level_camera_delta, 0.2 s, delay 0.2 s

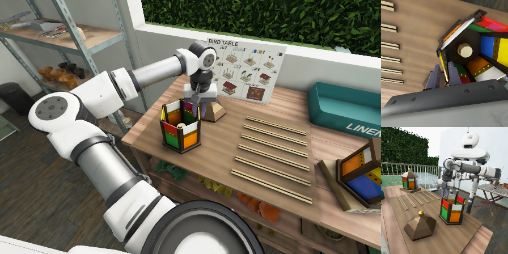R 33 414 435, 0 100 0, -100 0 -1, 20. Base. Camera 576, 0 75 66, 100 0 0

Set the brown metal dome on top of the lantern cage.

R512458533500492501500 B500500500
